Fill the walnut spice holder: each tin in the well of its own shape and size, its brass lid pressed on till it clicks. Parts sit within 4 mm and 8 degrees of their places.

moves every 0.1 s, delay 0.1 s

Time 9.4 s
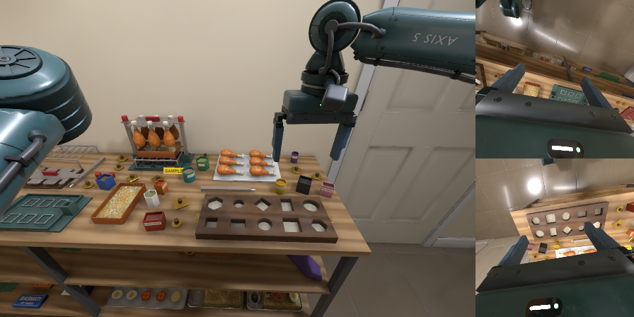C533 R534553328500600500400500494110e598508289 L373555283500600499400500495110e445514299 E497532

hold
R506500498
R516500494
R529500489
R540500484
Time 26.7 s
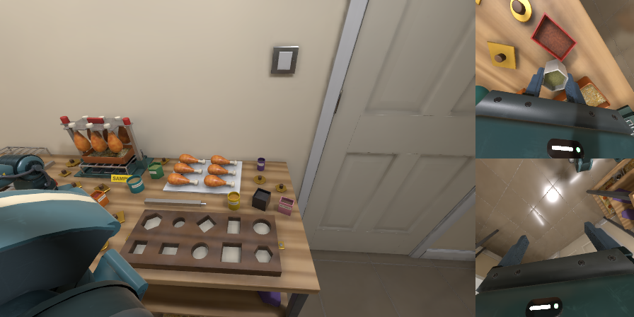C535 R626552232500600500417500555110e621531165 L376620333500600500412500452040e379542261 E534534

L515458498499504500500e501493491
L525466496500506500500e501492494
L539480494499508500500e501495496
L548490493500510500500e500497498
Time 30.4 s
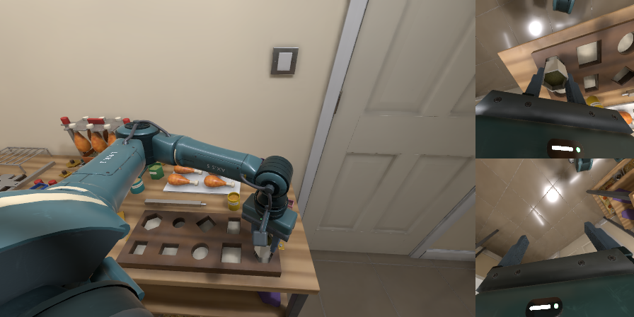C535 R626552232500600500417500555110e621531165 L518613315500600500417500555040e446553338 E534534

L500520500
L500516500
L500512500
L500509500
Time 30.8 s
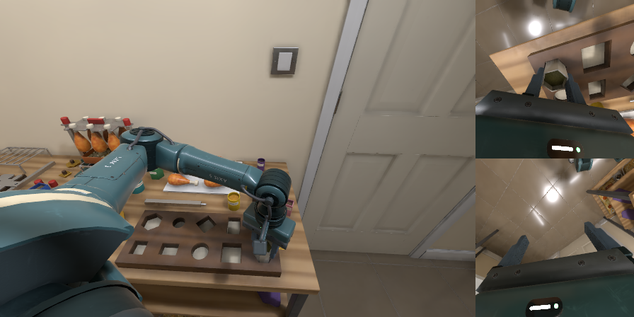C535 R626552232500600500417500555110e621531165 L518621315500600500417500555040e447558337 E534534

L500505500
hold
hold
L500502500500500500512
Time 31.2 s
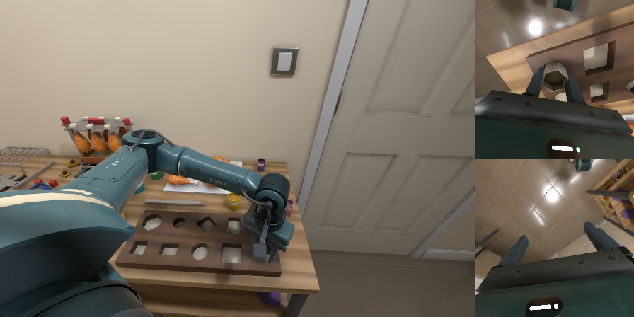C535 R626552232500600500417500555110e621531165 L518622315500600500417500555040e447558337 E534534

hold
hold
hold
hold
hold
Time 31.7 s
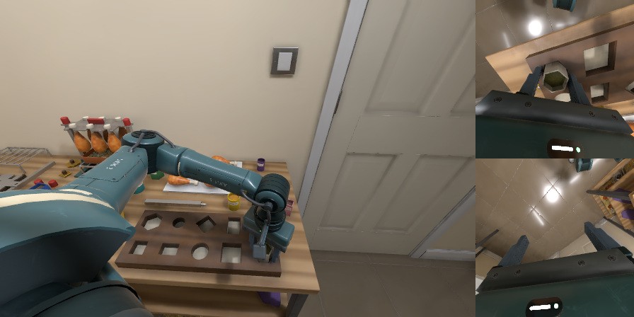C535 R626552232500600500417500555110e621531165 L518623315500600500417500555052e447558337 E534534

L500495500
L500486501
L500477506500499500515
L501471514
L502474526499498500500
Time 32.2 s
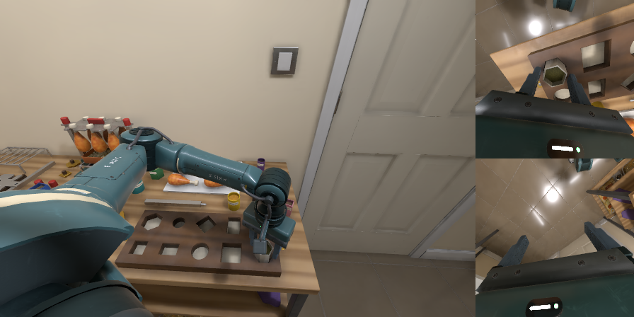C535 R626552232500600500417500555110e621531165 L518618316500600500416500555057e446556337 E534534

L503483539
L504493547500498501500
L504500550500497501500
L504503550500497500500
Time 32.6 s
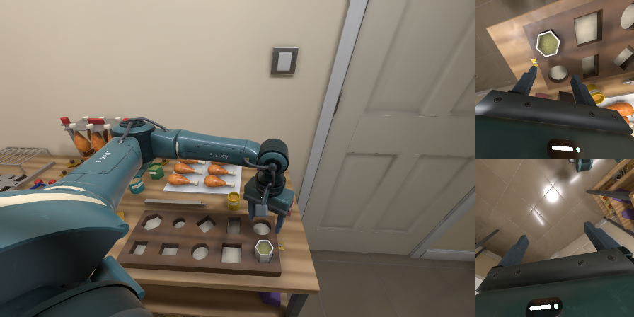C535 R626552232500600500417500555110e621531165 L520610333500600499415500552067e445552338 E534534

L504505552500497500500
L505506550501497500500
L505508546
L503510538501498500500
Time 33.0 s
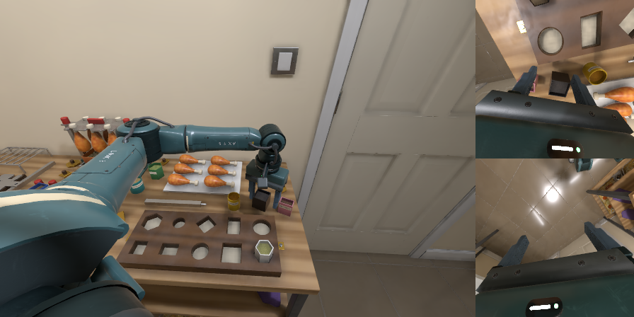C535 R626552232500600500417500555110e621531165 L521612352499600499413500549067e448552338 E534534

L502513525
L501511512
L501506504
hold
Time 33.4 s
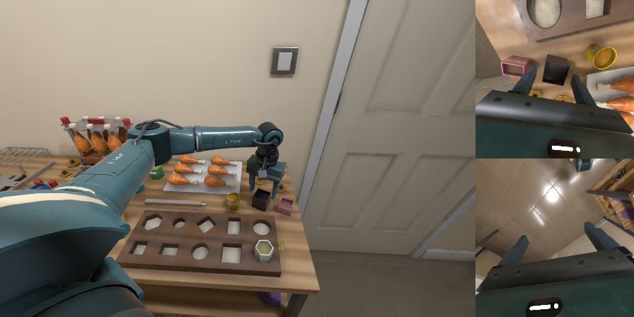C535 R626552232500600500417500555110e621531165 L522616363499600499412500547067e452554338 E534534

hold
L500500500
L500505501500500499500
L499513502
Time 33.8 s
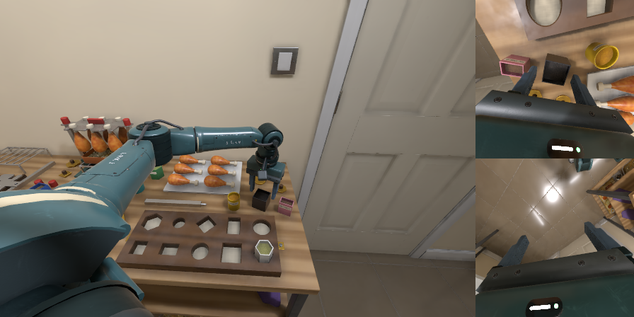C535 R626552232500600500417500555110e621531165 L522617364499600500412499547067e452554338 E534534

L499518502
L500517501
L500513500
hold
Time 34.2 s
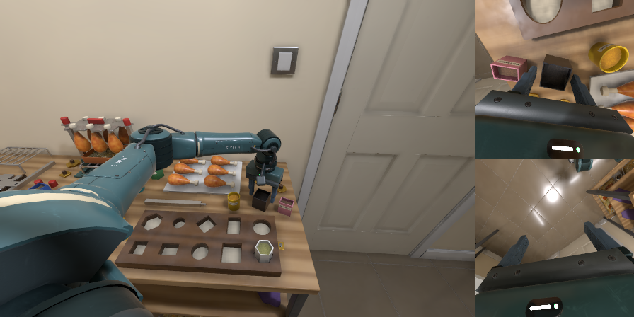C535 R626552232500600500417500555110e621531165 L522623364500600500412500547067e452557338 E534534

hold
hold
L500500500500500500460
L500500500500500500460
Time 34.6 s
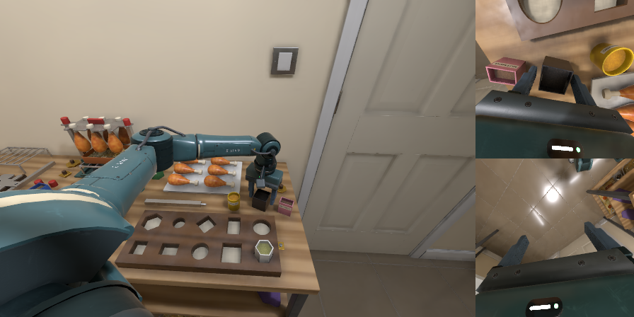C535 R626552232500600500417500555110e621531165 L522625364500600500412500547067e452557338 E534534

L500500500500500500460
L500500500500500500460
L500500500500500500490
L500500500500500500490
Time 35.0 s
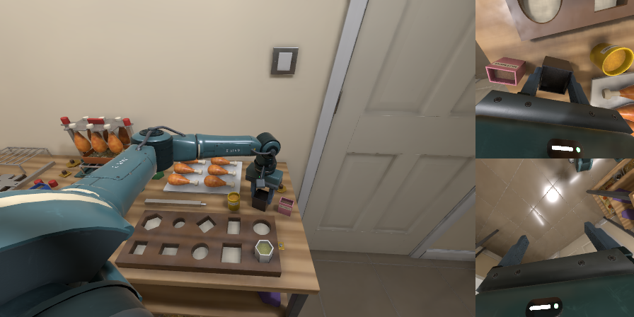C535 R626552232500600500417500555110e621531165 L522625364500600500412500547049e452557338 E534534

L500500500500500500490
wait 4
L500490500e497492501
L500479500
L499465497500499500500
L495458491500498500500
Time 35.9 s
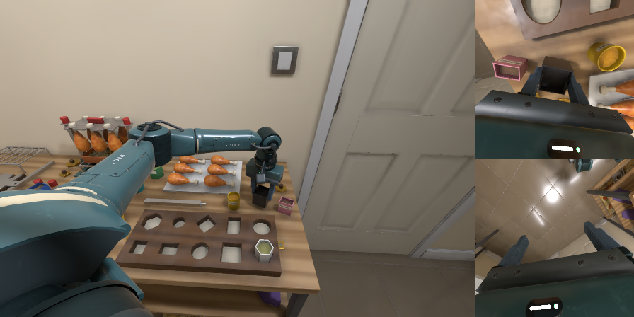C535 R626552232500600500417500555110e621531165 L522618364500600500412500547049e452554338 E534534

L490461481500495500500
L484472471500493500500
L479486461500490500500
L477495456500489500500
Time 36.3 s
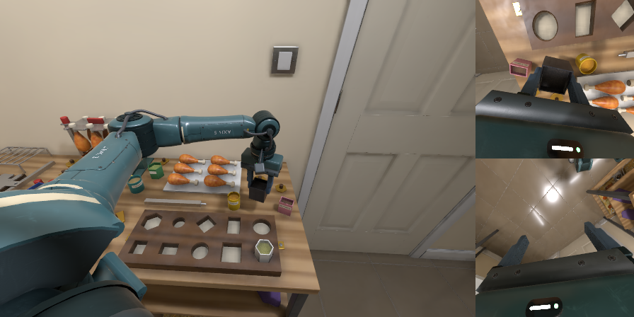C535 R626552232500600500417500555110e621531165 L517604355501600501408500540049e445548338 E534534

L475500453499488501500
L475500453499488501500
L475500453499487500500
L475502452500487500500
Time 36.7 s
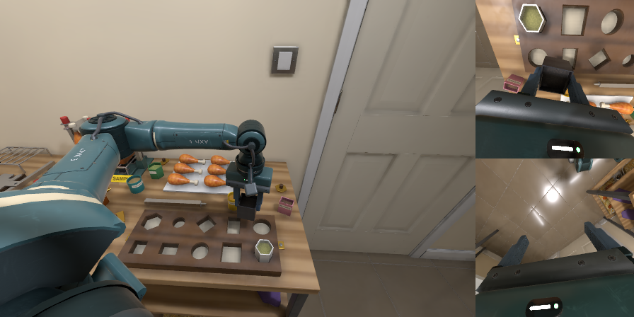C535 R626552232500600500417500555110e621531165 L505604333501600501402500521049e430548334 E534534

L477505456500489500500e481500492
L479509461499490501500e486501493
L485513473499493501500e490501496
L492515486499496500500e495504497
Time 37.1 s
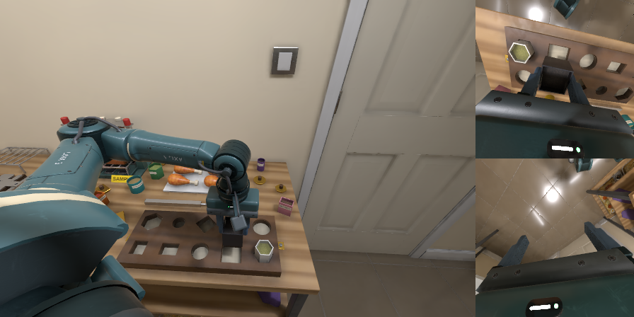C535 R626552232500600500417500555110e621531165 L497607317500600501400500507049e423549331 E534534

L498510495
L500503499
hold
hold
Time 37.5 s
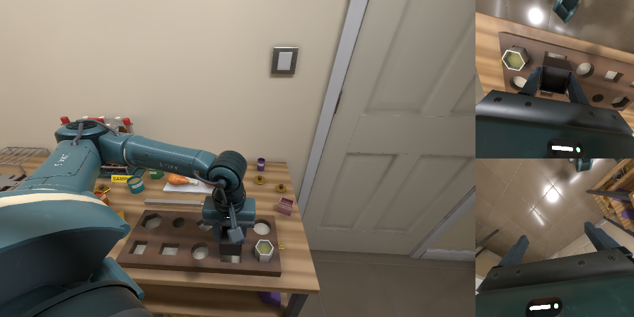C535 R626552232500600500417500555110e621531165 L496610316500600500400500506049e423550331 E534534

L501511500
L502521501501500500500
L501526501
L501524501
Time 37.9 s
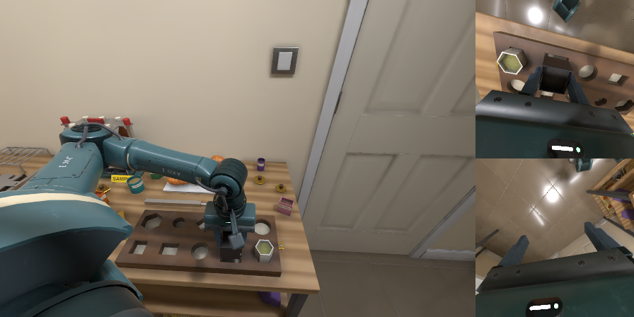C535 R626552232500600500417500555110e621531165 L497615316500600500400500506049e423552331 E534534

L500519500
L500513500
L500507500
hold
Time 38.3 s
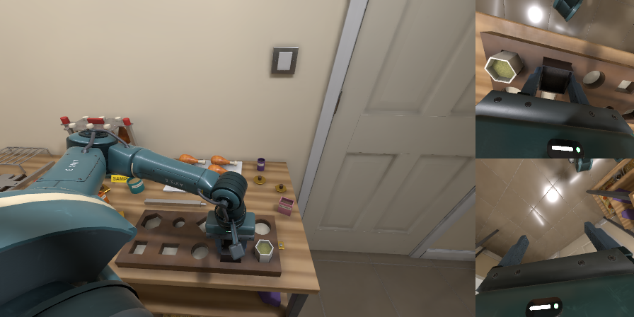C535 R626552232500600500417500555110e621531165 L497622316501600500400501506049e424555331 E534534

hold
L500503500500500500512
hold
hold
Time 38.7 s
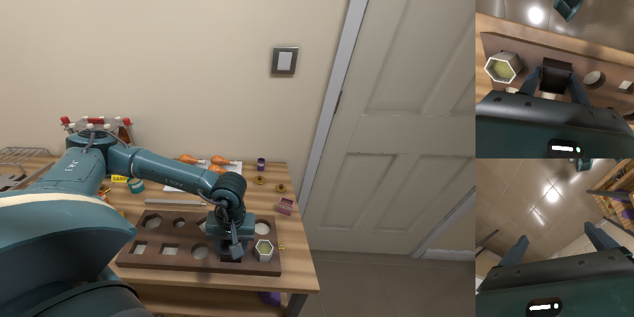C535 R626552232500600500417500555110e621531165 L497623316501600500400501506058e424555331 E534534

hold
hold
hold
L500494501
L500486502
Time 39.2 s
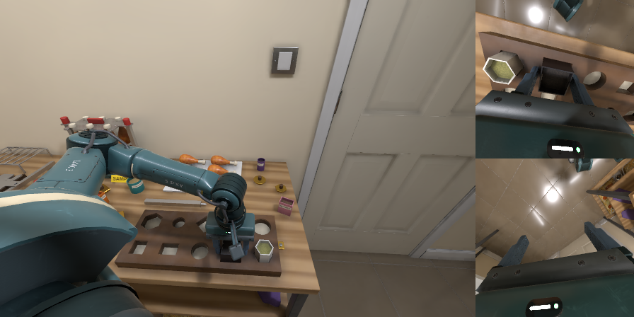C535 R626552232500600500417500555110e621531165 L497623316501600500400501506061e424555331 E534534

L500480508499500500500
L500477517497500500500
L501480529496500500500
L502487539495500500500
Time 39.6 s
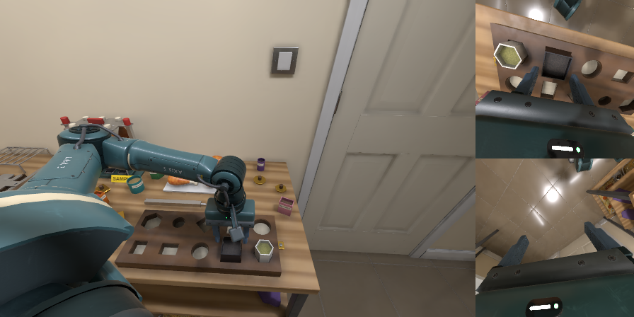C535 R626552232500600500417500555110e621531165 L497614323501600497400501506061e422551331 E534534

L501495545494500501500
L501498548494500501500
L502500548494500501500
L502500548494500500500e516499507
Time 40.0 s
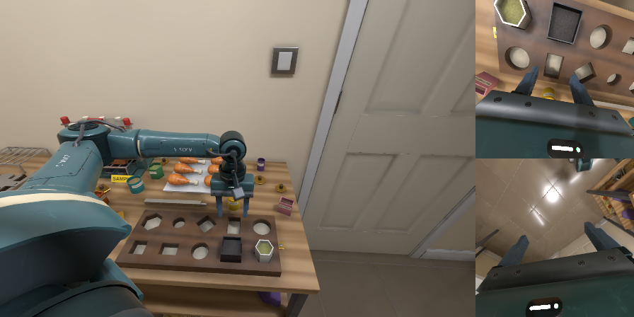C535 R626552232500600500417500555110e621531165 L497612340500599489400500506061e423551331 E534534

L501501546494500500497e519498508
L501504542495500500500
L501508533496500500500
L500511520
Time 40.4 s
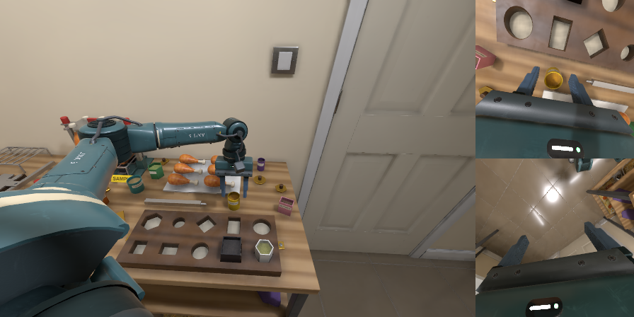C535 R626552232500600500417500555110e621531165 L498614360499598480400501506058e433551335 E534534

L500510510499500501500
hold
hold
hold
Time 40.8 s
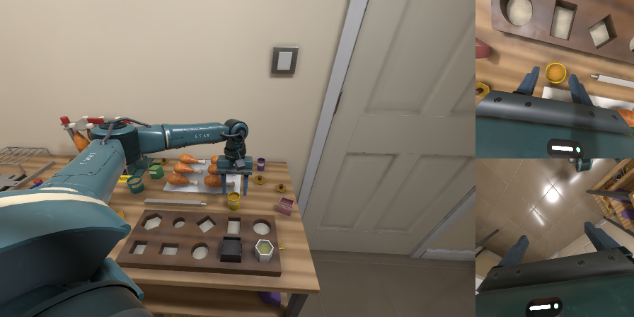C535 R626552232500600500417500555110e621531165 L498616362498598479400500506058e435552336 E534534

hold
hold
L499509499
L498518499501500499500
L498520499
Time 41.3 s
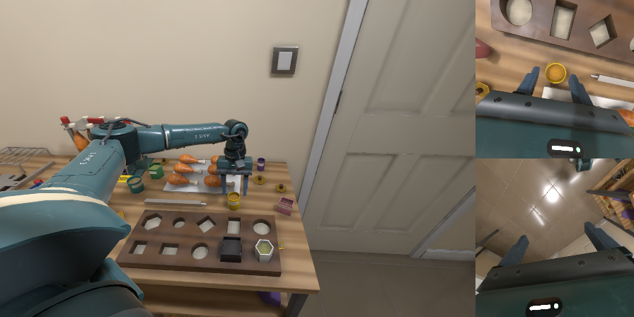C535 R626552232500600500417500555110e621531165 L498619362499598479400500506058e435553335 E534534

L499516499
L500510499
hold
hold
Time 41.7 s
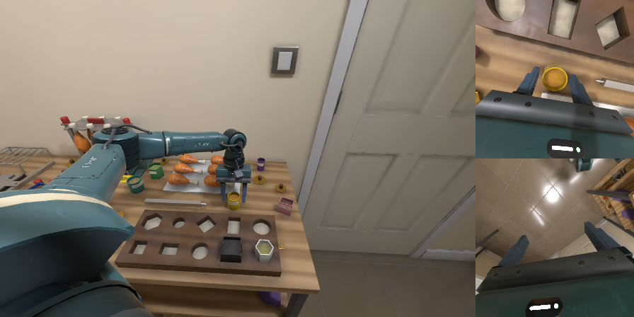C535 R626552232500600500417500555110e621531165 L497624362499598480400501506058e435555335 E534534

L500499500500500500460
L500500500500500500460
L500500500500500500460
L500500500500500500460
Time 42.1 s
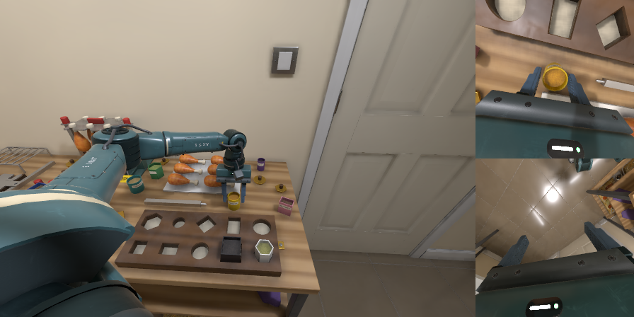C535 R626552232500600500417500555110e621531165 L497624362499598480400501506043e435555335 E534534

L500500500500500500490
L500500500500500500490
L500500500500500500490
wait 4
L500491500
L499480501
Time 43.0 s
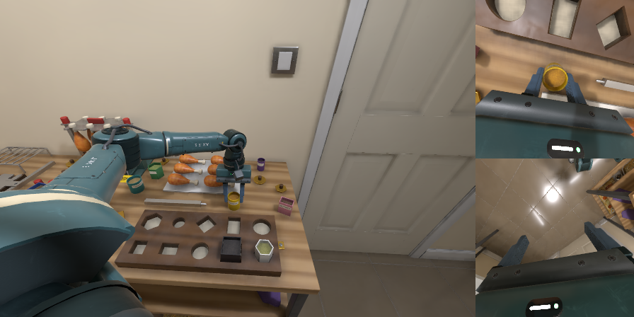C535 R626552232500600500417500555110e621531165 L497623362499598480400500506042e434555335 E534534

L499467500
L497460496
L492463486
L486471476
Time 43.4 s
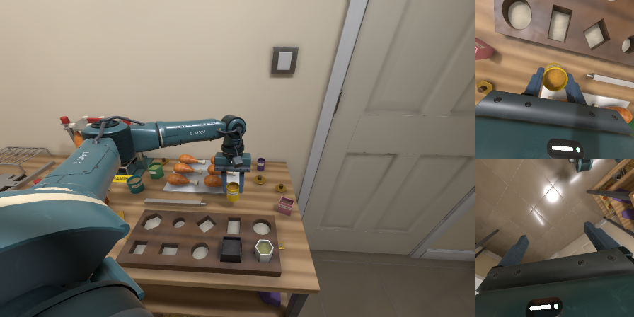C535 R626552232500600500417500555110e621531165 L496608360500598480400501506042e430550334 E534534

L481483465
L479492458
L478498454499500501500
L478500453
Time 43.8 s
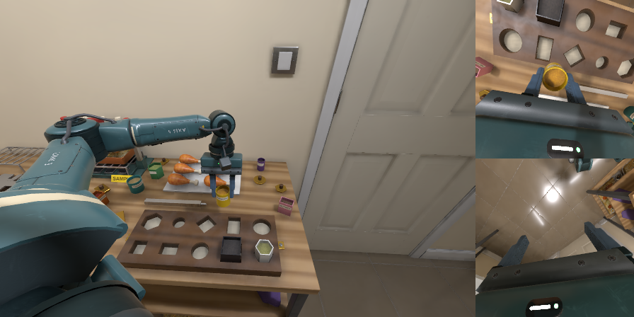C535 R626552232500600500417500555110e621531165 L489604346499598481400501506042e420548330 E534534

L478501453
L478502454
L480505457
L482509462
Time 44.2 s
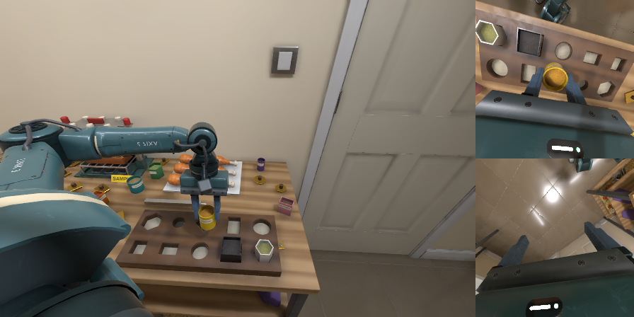C535 R626552232500600500417500555110e621531165 L479604326499598480400500506042e408547322 E534534

L487513474
L493514487
L498509495
hold
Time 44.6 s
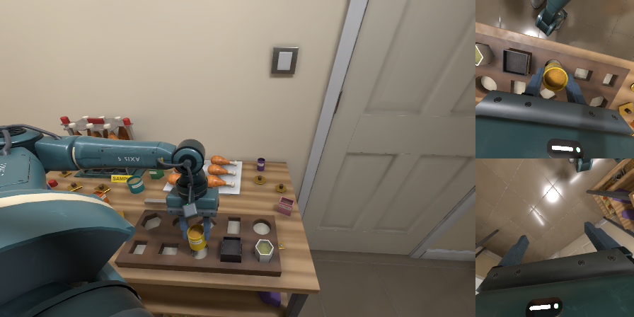C535 R626552232500600500417500555110e621531165 L475610317499598479400500506042e402547316 E534534

L500500500
hold
L500502501
L501511501500500499500
L502520501
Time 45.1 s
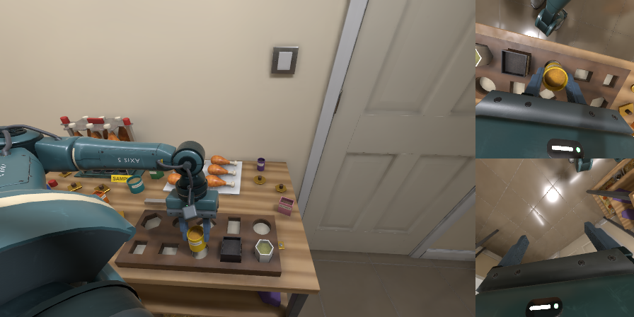C535 R626552232500600500417500555110e621531165 L475610317499598479400500506042e402547316 E534534

L501525501500500499500
L500524501
L500519500
L500513500e503500503
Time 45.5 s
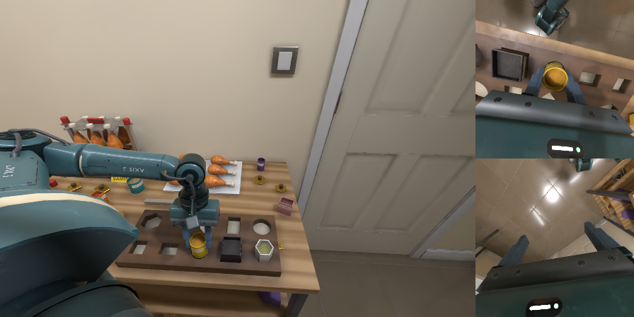C535 R626552232500600500417500555110e621531165 L475620317500598479400502506042e403549317 E534534

L500507500
hold
hold
hold
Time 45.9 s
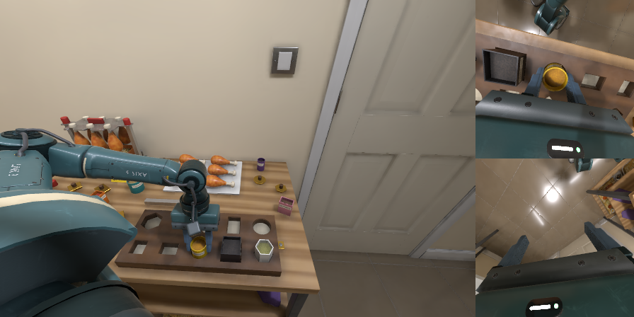C535 R626552232500600500417500555110e621531165 L475622317500598480400501506042e404549318 E534534

L500502501500500500512
hold
hold
hold
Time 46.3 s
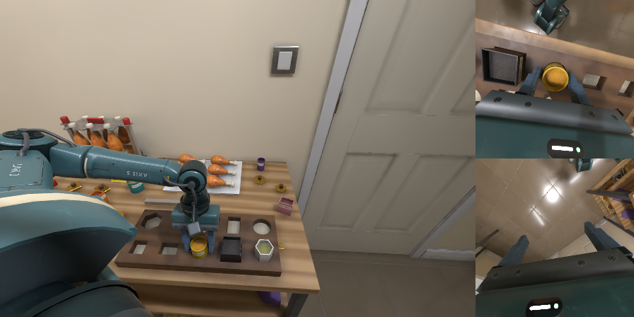C535 R626552232500600500417500555110e621531165 L475623317500598480400501506054e404549318 E534534

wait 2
L500494500
L499484500
L495474504500499499515
L489469511501498499500
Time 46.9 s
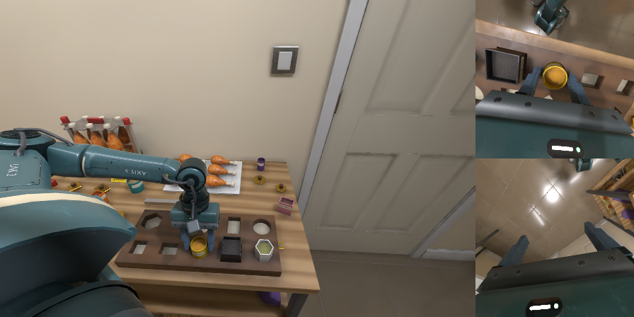C535 R626552232500600500417500555110e621531165 L475618317500598480400501506054e402547316 E534534

L480472520502495500500
L470483529502493500500
L463494534502492500500
L460499538503492501500
